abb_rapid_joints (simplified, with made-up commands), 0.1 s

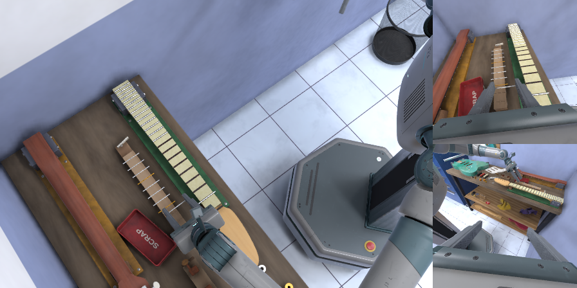R joints 24 57 11 137 -66 92 -10, 394 -251 280, 15 73 -67, 96 -28 -9, 128. L joints 41 68 -49 104 -96 42 -15, 665 365 81, 57 -47 -67, -64 -77 0, 57. Torso joints 773. Base. Camera 495 630 1318, 8 -35 -93, -98 -22 0
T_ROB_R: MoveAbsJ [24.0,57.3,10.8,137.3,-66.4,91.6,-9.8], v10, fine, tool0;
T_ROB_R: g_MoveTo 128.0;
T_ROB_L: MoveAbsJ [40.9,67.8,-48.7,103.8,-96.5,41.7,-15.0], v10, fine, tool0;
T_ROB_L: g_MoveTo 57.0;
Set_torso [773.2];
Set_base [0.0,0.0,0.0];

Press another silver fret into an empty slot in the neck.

T_ROB_R: MoveAbsJ [24.0,57.3,10.7,137.3,-66.4,91.6,-9.8], v10, fine, tool0;
T_ROB_L: MoveAbsJ [40.1,68.4,-49.0,113.3,-106.1,42.3,-2.1], v400, fine, tool0;
T_ROB_L: g_MoveTo 47.0;
Set_base [0.0,-0.2,0.0];
